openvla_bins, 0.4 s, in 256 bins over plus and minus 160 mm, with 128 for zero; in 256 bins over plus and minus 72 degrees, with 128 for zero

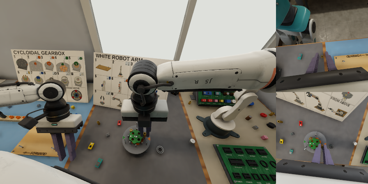R 26 158 403, 5 73 68, 100 0 -8, 11. L -268 244 395, 0 96 26, -100 -1 0, 29. Base. Head 18 44. Camera 494, 0 -72 -69

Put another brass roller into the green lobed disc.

128 139 139 128 128 128 0 128 134 133 128 128 128 57 128 128 128 128 128
